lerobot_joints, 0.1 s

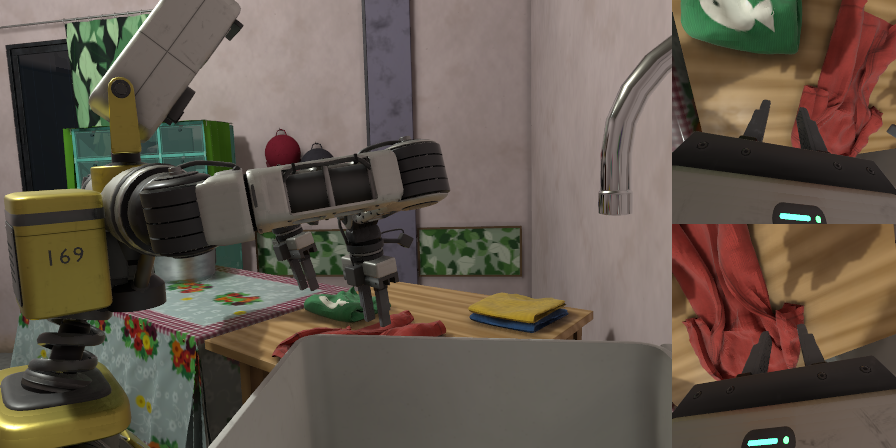R joints 98 25 -108 100 -94 73 75, 457 -74 93, 15 -1 -99, 0 -100 1, 37. L joints 75 53 -77 112 74 -80 -121, 462 185 112, 25 -14 -96, 0 -99 14, 38. Torso joints 307. Base. Camera -169 -877 400, 56 82 -12, 82 -56 -5
{"right_j1.pos": 97.9, "right_j2.pos": 25.3, "right_j3.pos": -107.5, "right_j4.pos": 99.8, "right_j5.pos": -93.6, "right_j6.pos": 72.9, "right_j7.pos": 74.9, "right_grip.pos": 34, "left_j1.pos": 75.1, "left_j2.pos": 52.6, "left_j3.pos": -77.1, "left_j4.pos": 111.9, "left_j5.pos": 73.9, "left_j6.pos": -79.9, "left_j7.pos": -120.5, "left_grip.pos": 34, "t1.pos": 306.7, "forward.pos": 0.0, "left.pos": 0.0, "turn_left.pos": 0.0}

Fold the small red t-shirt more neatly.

{"right_j1.pos": 96.2, "right_j2.pos": 24.2, "right_j3.pos": -107.8, "right_j4.pos": 97.4, "right_j5.pos": -93.4, "right_j6.pos": 72.3, "right_j7.pos": 73.8, "right_grip.pos": 31, "left_j1.pos": 74.7, "left_j2.pos": 53.9, "left_j3.pos": -76.5, "left_j4.pos": 111.5, "left_j5.pos": 75.0, "left_j6.pos": -78.9, "left_j7.pos": -122.2, "left_grip.pos": 33, "t1.pos": 306.7, "forward.pos": 0.0, "left.pos": 0.0, "turn_left.pos": 0.0}
